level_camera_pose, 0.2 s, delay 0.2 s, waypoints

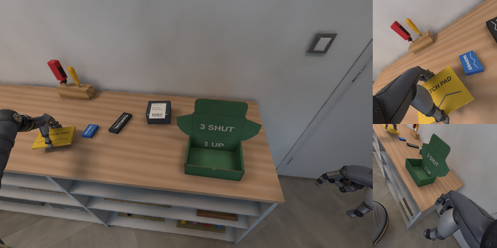R 392 448 177, -16 98 -7, -42 0 91, 48, tips 15 4 124, 15 89 126, 6 44 74, -10 40 66, -22 39 60. L -593 569 500, -1 100 1, 21 1 -98, 96, tips 15 15 122, 21 -102 125, 4 -100 125, -13 -101 122, -28 -107 100. Base. Camera 621, 0 71 71, 100 0 0
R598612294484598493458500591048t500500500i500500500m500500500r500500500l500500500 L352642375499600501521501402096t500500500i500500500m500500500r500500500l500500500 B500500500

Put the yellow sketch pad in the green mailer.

R598612295484598493458500591047r500500499 L352638375500600501521501402086t500486503i500505501m500508500r500502501l500501500
